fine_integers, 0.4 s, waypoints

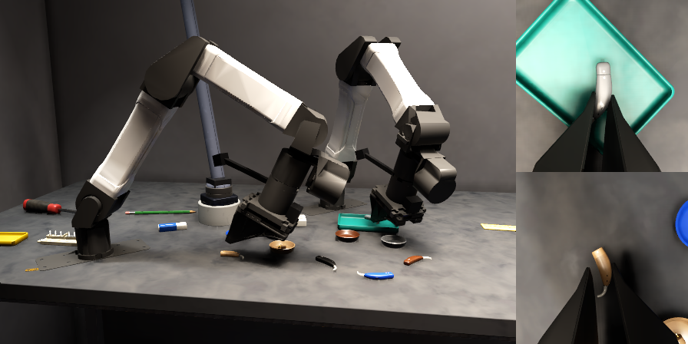R 217 -84 41, -32 -28 -91, -62 78 -2, 19. L 245 266 26, -38 10 -92, 20 98 3, 13. Camera 907 -462 321, -83 52 -20, 53 85 0
21659,-8401,4135,8919,-25786,2231,1886,24545,26587,2650,-2666,-27276,-935,1288

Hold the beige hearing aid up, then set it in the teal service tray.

21534,-8471,4059,8724,-25626,2080,1886,24509,26603,1957,-2666,-27282,-935,971
